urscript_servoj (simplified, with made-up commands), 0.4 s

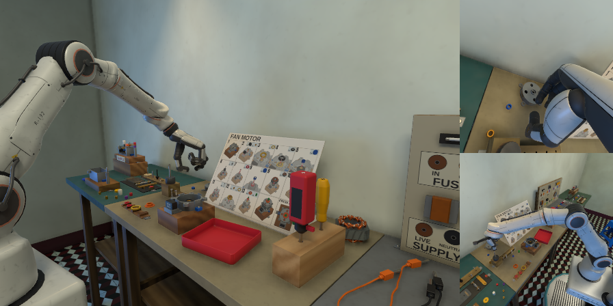R joints -19 35 78 -56 58 59, 781 147 91, 1 -2 -100, 84 -55 2, 9, tips 24 44 155, 25 87 157, 9 61 105, -14 57 94, -30 56 84. Torso joints 399. Base. Camera -56 -627 366, 81 56 -17, 57 -82 -1
servoj([-0.3367, 0.6131, 1.3617, -0.9846, 1.0100, 1.0359])
rq_move(239)
set_thumb([0.024, 0.044, 0.155])
set_index([0.025, 0.087, 0.157])
set_middle([0.009, 0.061, 0.105])
set_ring([-0.014, 0.057, 0.094])
set_little([-0.030, 0.056, 0.084])
set_torso([0.399])
set_base([0.000, 0.000, 0.0000])

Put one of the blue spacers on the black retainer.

servoj([-0.3410, 0.7135, 1.3094, -0.9721, 0.8981, 1.0577])
rq_move(245)
set_thumb([0.024, 0.047, 0.154])
set_index([0.025, 0.085, 0.156])
set_middle([0.009, 0.061, 0.104])
